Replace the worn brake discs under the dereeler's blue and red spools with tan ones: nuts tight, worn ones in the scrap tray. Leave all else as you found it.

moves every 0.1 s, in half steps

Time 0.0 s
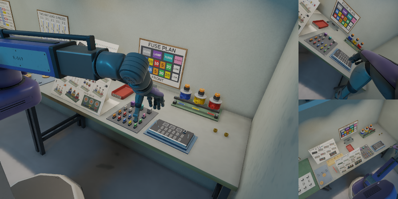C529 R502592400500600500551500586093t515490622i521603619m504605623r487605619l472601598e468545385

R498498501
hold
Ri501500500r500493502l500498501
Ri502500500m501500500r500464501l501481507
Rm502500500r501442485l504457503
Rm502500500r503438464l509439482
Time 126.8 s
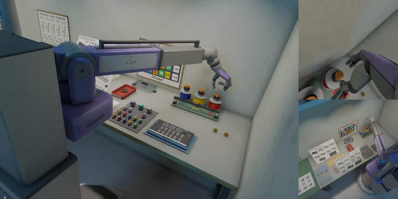C529 R619616520499600500599501484050t515515622i524580623m506580623r492532578l482532570e570565507

R499514498
R500532500
R500542500
R499544498
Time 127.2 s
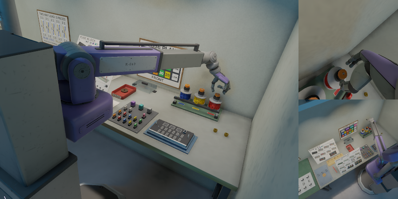C529 R619622520499600500599501484050t515515622i524580623m506580623r492532578l482532570e570570507

R499536498
R499522498
hold
hold
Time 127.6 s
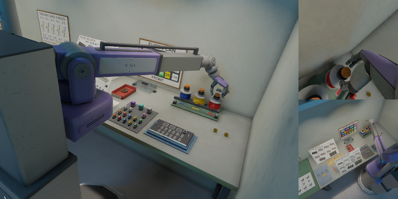C529 R619628520500600500599500484050t515515622i524580623m506580623r492532578l482532570e570575507

R499498498
hold
Rt500501500i500498500m500498500
Rt500504500i500495500m500495500
hold
Ri500495500m500495500
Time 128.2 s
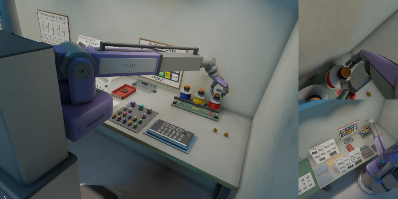C529 R619628520500600500599501484043t515518622i524576623m506576623r492532578l482532570e570575507

Rt500502500i500495500m500495500
Ri500495500m500495500
Rt500502500i500495500m500495500
Rt500504500i500495500m500495500
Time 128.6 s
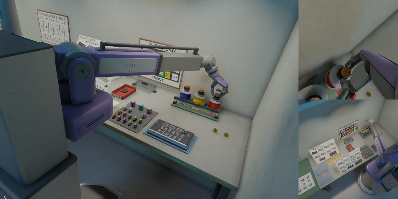C529 R619628520500600500599501484035t515520622i524570623m506570623r492532578l482532570e570575507

Rt500505500i500495500m500495500
Rt500505500i500495500m500495500
Rt500505500i500498500m500495500
Rt500505500i499500500m500501500
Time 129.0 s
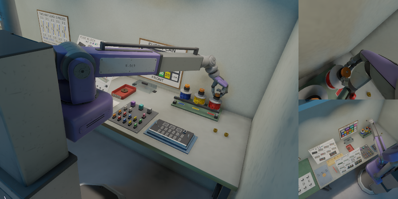C529 R619628520500600500599500484026t515525622i524567623m506566623r492532578l482532570e570575507

Rt500502500m500501500
Rt501512496i499491498m500493497r500499498l500500499
Rt502523491i498484496m499485494r500499496l501499497
Rt504531486i498479494m499480492l501499496
R497498500499496498500t503527489i498482496m499484494r500499496l502499496
R497498500499476498500t502521493i498486497m500489496r500499496l502500496
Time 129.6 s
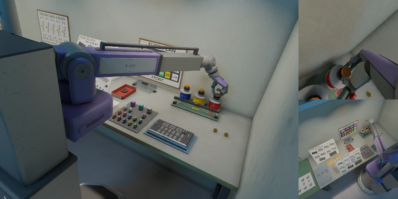C529 R619628520500600500599500485022t515528622i525566623m506564623r492531575l483531566e570575507

R497498500500452500500t502521492r500499496l501500496
R499498498501426502500t502524491i497484496m500487495r500499496l501499496
R497500500501406502500t499527489i497482495m500486494r500499496l500499496
R497498500503396500500t496529487i497480494m500484493r500499496l500500496
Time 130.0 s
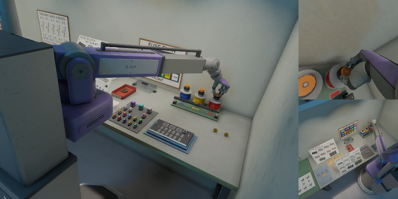C529 R619628520499600499594501533020t522529621i524566623m505564623r492529571l484530561e572575495

R497498500503398500500r500499496
R497498500504432499500t491527488r500499496
R497496500503472500500t490527488r500500496l500500499
hold
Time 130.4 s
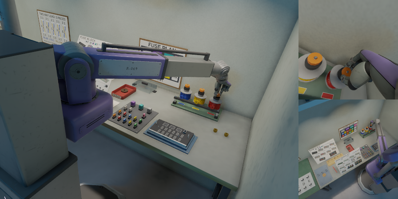C529 R618628520500600500567500574021t517529622i524564623m505565623r492528566l483531558e580575487

Ri497484495m500482491r500500497
Rt499522491i498488497m500486494
Rt500508498i499496499m500495498r500500499
Rt501500500i500501500m501500500r500500501
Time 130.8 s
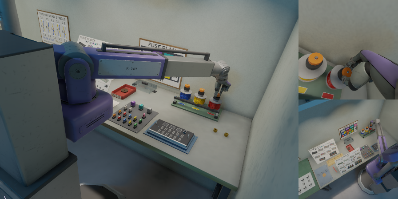C529 R618628521500600500567500574022t515528622i525564623m505567623r492528565l483531557e580575487

Rt501499500m500501500
Ri500501500
Rt500499500
Rt500497500i499502500m500502500
Rt499494500i499507500m500506500r500500503l500500502
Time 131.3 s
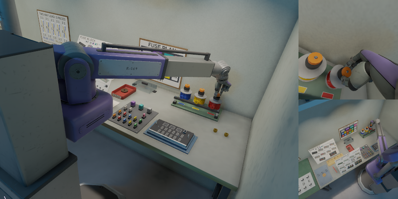C529 R619628520500600500567500574027t516526622i525567623m505568624r492528566l483531557e580575486

Ri499509499m501507499r499501505l500500505
Rt499497500m501504499l499501510
Ri499502500r499502507l499501510
Rr500502506
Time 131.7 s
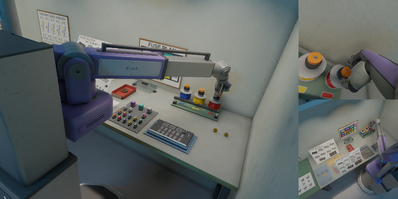C529 R619628520500600500567500574039t515521622i524575622m506574623r491530573l482531565e580575486

R499498498500508500500r500501503l500501505
R499500498500544500500i500499500r500501502
R497500500500582500500
R497498500499602498500
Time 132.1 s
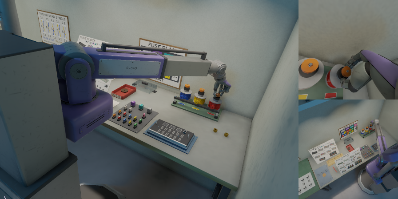C529 R619628520499600500586501550038t515521622i523574623m506574623r491531577l482532570e575575491

R497496495499600498500
R483496465498564497500
R471496445498526497500
R480498482
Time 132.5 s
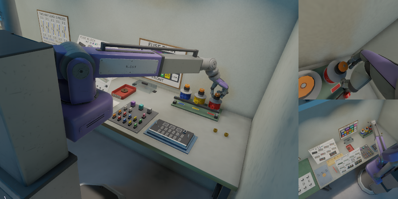C529 R616628514500600501600500505039t515521622i524575623m506574623r491531578l482532570e566575496

R498498546
R493500581
R484500582
R520498550i501494500m501495500
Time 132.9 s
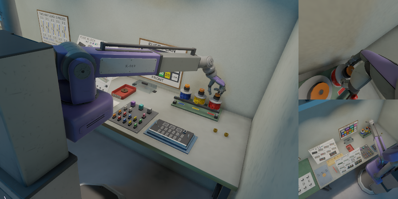C529 R614628526500600500600500504042t515521622i523575623m506581624r491531578l482532570e566575507

R562498505i500498500m501491499
R552498466i501500500m500497500
R511498446i500501500
R504496436m500501500
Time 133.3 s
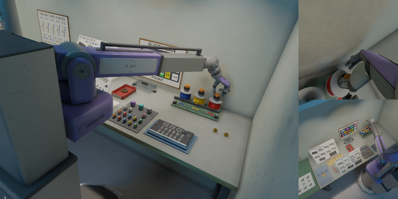C529 R622628523500600500600500504039t521519622i524573623m506573623r491531578l482532570e573575504

R513498435t493503500
R480498446t491509499
R435498472t496509499
R445498516t500502500
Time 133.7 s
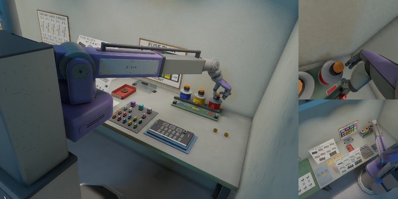C529 R617628512500600500600500505037t513522622i524574623m506574623r491531578l482532570e568575494

R485498559
R493498581t502499500
R484500582i501495500
R520498550i500495500
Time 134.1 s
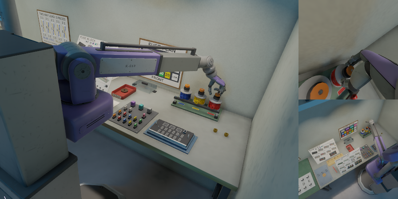C529 R614628525500600500600500504041t515522622i524575623m506581624r491531578l482532570e566575507

R562498505i500499500m500491499
R552498466m500497500
R514498446m500499500
R504496436m500501500
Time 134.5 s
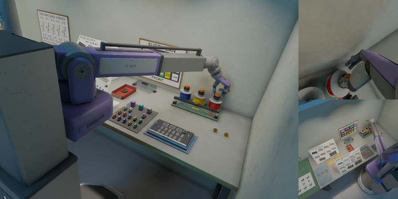C529 R622628523500600500600500505038t522520622i524574623m506573623r491531578l482532570e573575504

R513498435t492501500
R478498444t490508499
R436498471t494510499
R445496516t500503500
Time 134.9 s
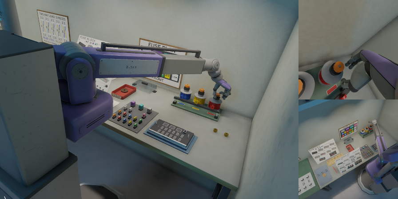C529 R617628512500600500600500505037t513521622i524574623m506574623r491531578l482532570e568575494

R485498559t502500500
R493500581
R484500582i501495500
R519498548i500495500m501495499
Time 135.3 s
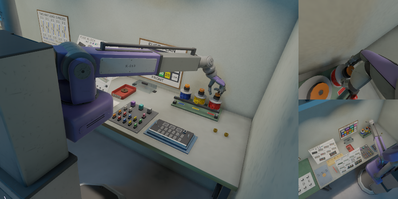C529 R614628526500600500600500504041t515522622i524575623m506581624r491531578l482532570e566575507

R562496505i500499500m500491499
R552498466m500498500
R513498445
R504496436m500501500
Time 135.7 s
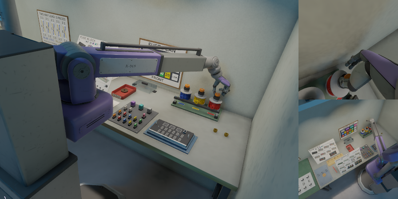C529 R622628523500600500600500505038t522520622i524574623m506573623r491531578l482532570e573575504

R513498435t493501500
R480500446t491508499
R436500471t495510499
R445496516t499503500
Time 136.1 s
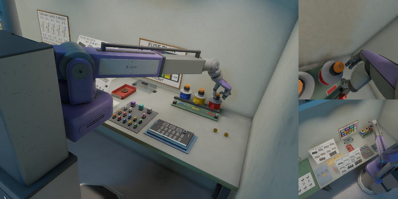C529 R617628512500600500600500505037t514521622i524574623m506574623r491531578l482532570e568575495

R484496557t501500500
R493498581
R478498584
R476498556i501494500m501495499
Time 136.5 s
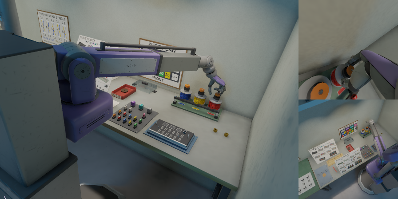C529 R614628526500600500600500504041t514521622i524575623m506582624r491531578l482532570e565575507

Ri500499500m500490498
Rm500497499
hold
R506498498
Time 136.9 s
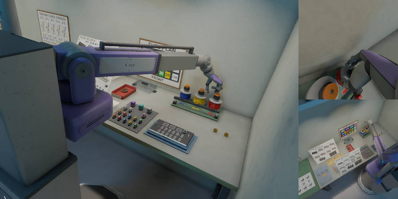C529 R612628528500600500600500504037t514521622i524574623m506573622r491531578l482532570e564575509

R543498492m500501501
R576498483
R554498465m500501500
R511498446
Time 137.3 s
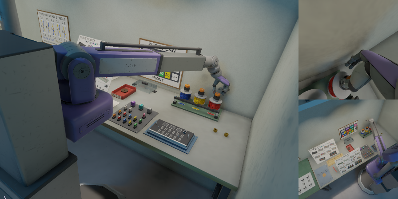C529 R623628526500600500600500505037t514521622i524574623m506574623r491531578l482532570e574575507

R501496436t499500500
R510498434t492501500
R478500444t489508499
R435500470t494510498
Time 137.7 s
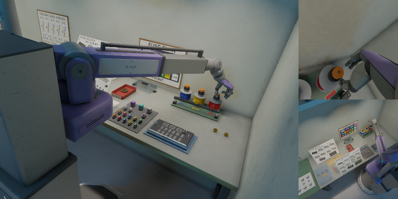C529 R622628513500600500600500504040t515519622i524574623m506574623r491531578l482532570e572575496

R445496516t499503499
R482496559t502500500
R493498581
R485498584
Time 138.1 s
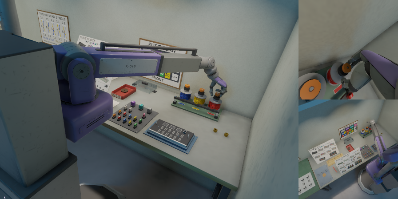C529 R615627521501600500600500504041t514522622i523578623m505579623r491531578l482532570e566575503

R520498550i501494499
R562498505i500498500m501491499
R552498466i500500499m500497500
R513498445i500501500m500499500
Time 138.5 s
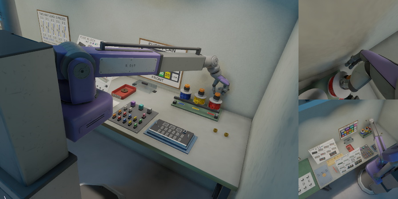C529 R623627525500600500600500504037t515521622i524573623m507573623r491531578l482532570e574575507

R504498436m500501500
R512498433
R480500446t491509499
R436498471
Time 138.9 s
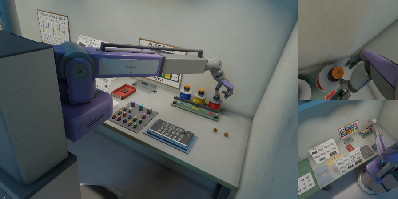C529 R622627513500600500600500504039t515519622i524574623m507574623r491531578l482532570e572575496

R445496516t499502499
R482496559t501500500
R493500581t502499500
R485500584i501494500
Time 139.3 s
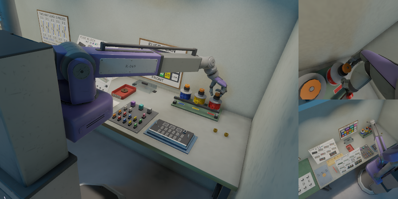C529 R615627521501600500600499504041t514522622i524578623m506579623r491531578l482532570e566575503

R520498547i500495500
R562498505i500499500m500491499
R552498466m500498500
R514498446
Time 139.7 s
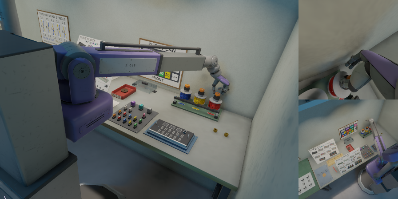C529 R623627525500600500600500505037t515521622i524573623m506573623r491531578l482532570e574575507

R504496436
R512498436t492502500
R480498446t491508499
R436498471t495509499
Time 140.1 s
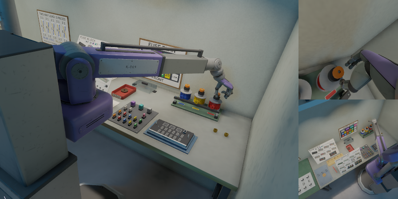C529 R622627513500600500600500504039t514519622i524574623m507574623r491531578l482532570e572575496

R448498517t500502500
R485498559
R493498581t502499500
R484498582
